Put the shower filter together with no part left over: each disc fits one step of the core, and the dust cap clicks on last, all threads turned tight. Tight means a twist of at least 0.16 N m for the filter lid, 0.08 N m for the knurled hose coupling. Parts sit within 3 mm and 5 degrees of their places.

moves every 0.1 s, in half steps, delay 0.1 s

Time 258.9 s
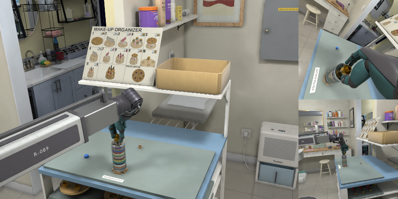C520 R460650538501600500442500581035t515522622i523573623m507573623r491531578l481532570e463602498

Rt500506500i500496500m500495500
hold
Rt500505500i500496500m500495500
Rt500500499i500496500m500496500
Ri500496500
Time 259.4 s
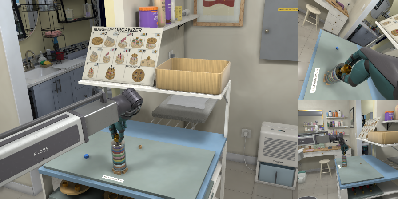C520 R461650538500600500442500582026t515527622i523568623m507567623r491531578l481532570e463602498

Rt501508497i500498499m500498499r500500499
Rt502522493i499493498m499493497r500499496l501500497
Rt504533487i498487496m499488494l502499496
Rt504532487i498484496m499485494r501499496
R502502500500506500500t504530487r501499496l502500496
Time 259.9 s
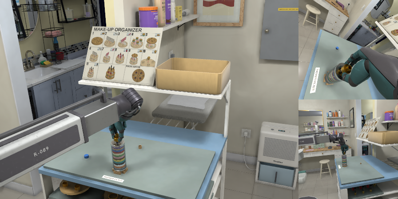C520 R460650538500600500442500582021t515530621i523567623m506566622r491530575l482531567e463602498

R502504500500544500500m500485494r500499496l502500496
R500504502500586500500t503528488i498485496m500486494r500499496l501500496
R500504500500606500500t503526489i498486496m500487495r500499496l501499496
R500504500500610500500t503523491i498488497m499489496r500499496l500499496
R500506502500610498500t503522492i498489498m499490496r500499496
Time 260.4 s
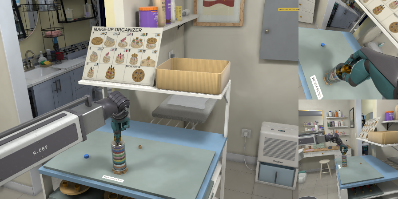C520 R461650537499600499500501600021t515529622i524566623m506566622r492529570l484530561e452602491

R500504502500610498500t503521492i498490497r500499496l500500498
R502504502500610498500t503519493i498490498r500500496
R502504504500612496500t503518494i499491498m500491497l500501499
R502504504500610496500
R502504502500610498500r500500497
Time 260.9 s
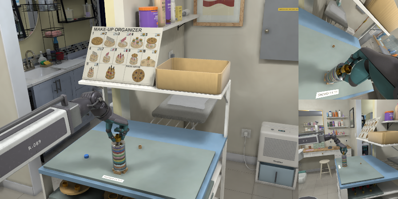C520 R460650537499600500585501553022t515529622i524567623m506566622r492528566l483531557e430603495

R502504502500610498500
R502504502498612498500
R502504502498612498500
R502502504498610498500
R502502504498610500500
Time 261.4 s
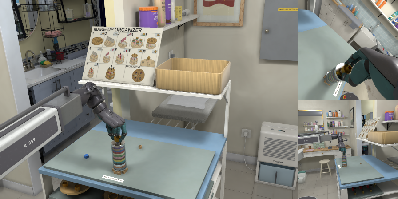C520 R460650537500600501590501456022t515529622i524566623m506566623r492528564l483531557e424603519

R502504502498602500500
R502502502496564500500
R504502502498526502500
hold
R502502500
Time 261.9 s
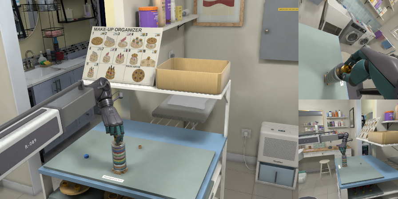C520 R460650538500600501549500413022t515529622i524567623m506566623r492528564l483531557e434602536

Rt502514495i499493498m500493497r500501499
Rt501505499i499498500m500498500r500500499
Rt500499500i500501500m500501500r500499500
Rr500499500
Rt500499500i500501500m500501500
hold
R502504500500494500500t500497500i500503500m500503500
R502504500500456500500t501495500i500505500m500506500r500500503l500500503
R502504500500414500500i500504500r499502507l500499506
